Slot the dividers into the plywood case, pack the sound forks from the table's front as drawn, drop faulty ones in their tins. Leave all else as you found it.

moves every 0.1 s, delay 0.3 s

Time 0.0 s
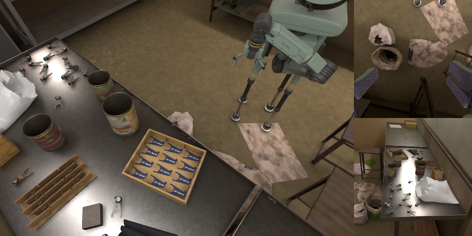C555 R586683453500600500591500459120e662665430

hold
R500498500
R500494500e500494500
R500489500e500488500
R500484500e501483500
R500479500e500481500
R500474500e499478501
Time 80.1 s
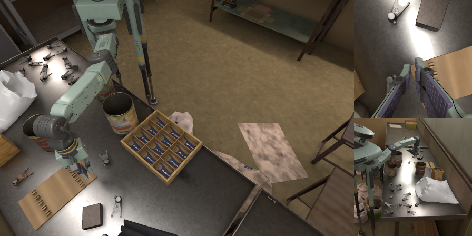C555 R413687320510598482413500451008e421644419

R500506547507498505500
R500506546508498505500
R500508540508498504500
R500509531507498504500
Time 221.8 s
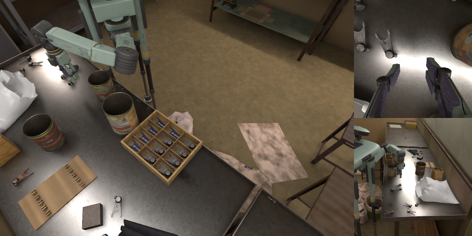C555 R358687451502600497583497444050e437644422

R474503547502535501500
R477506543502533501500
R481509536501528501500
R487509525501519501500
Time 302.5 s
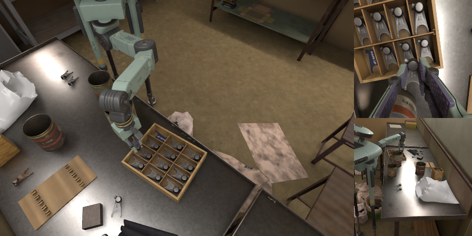C555 R458684348510599492431501428021e466646440

R525510523500494500500
R516508514500496500500
R509505507500497500500
R503502503
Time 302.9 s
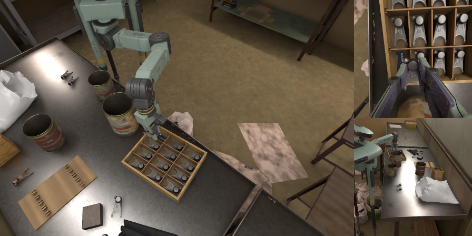C555 R475686363512599491442500419021e479647455

hold
hold
hold
R500506500500501500500
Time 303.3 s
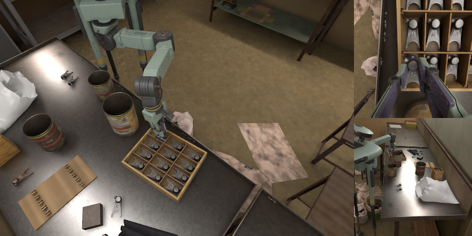C555 R480689367512599492445500416021e482649460

R500513500
R501518500500501500500
R500518499
R500518500
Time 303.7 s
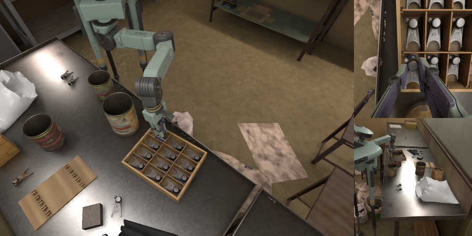C555 R480691367512599492445500417021e483649460

R500516500
R500511500
R500507500
hold
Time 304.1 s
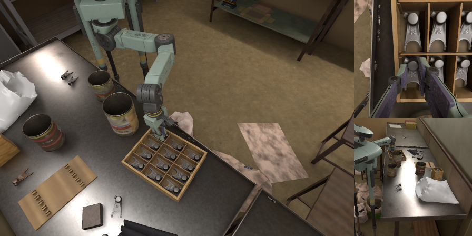C555 R480699367512599492444500417021e484653460

hold
hold
hold
hold
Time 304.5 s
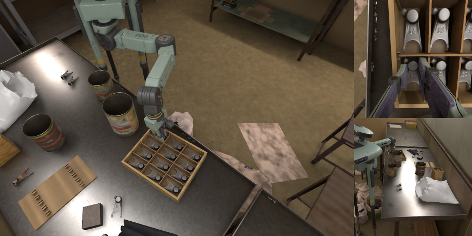C555 R480701367512599492444500417020e484655461

R501500501
hold
hold
R501500501500500500510
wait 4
R501501501501500500493
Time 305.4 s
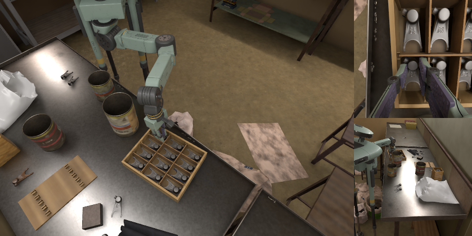C555 R480701367512599491444500417024e484655461

R501500501
R500495501
R500489501
R501482500
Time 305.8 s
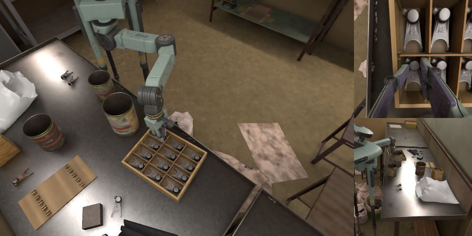C555 R480701367512599492444500417026e484655461

R500477500
R499471500499503500500
R498467499499506500500
R497458498500508501500
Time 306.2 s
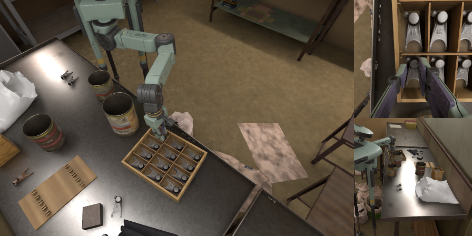C555 R480697367512599492444500417022e484652460

R494450498500510502523
R490447497499512501500
R483449494499513501500
R469461489499513501500
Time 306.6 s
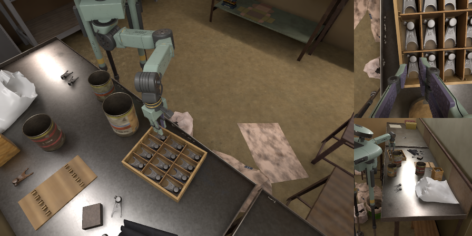C555 R480682367510599491438499422022e481645460

R457473485499514501500
R451487484499512501500
R447495483499512501500e484502481
R446500482498511501500
